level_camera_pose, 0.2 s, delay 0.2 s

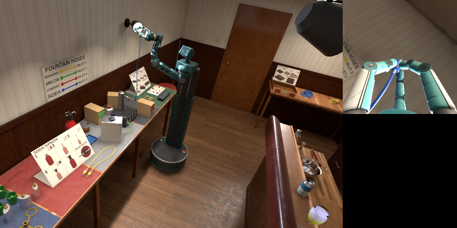R -247 417 2028, -89 -39 -24, -4 -46 89, 10, tips 0 -16 151, 6 3 148, -14 8 151. Base. Camera 2223, 9 53 84, 99 -16 0
R438604757411461476496454589010t500500500i500500500m500500500 B500500500

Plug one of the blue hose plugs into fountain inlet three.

R456605738416465459478453586000t498522487i497499499m524476478
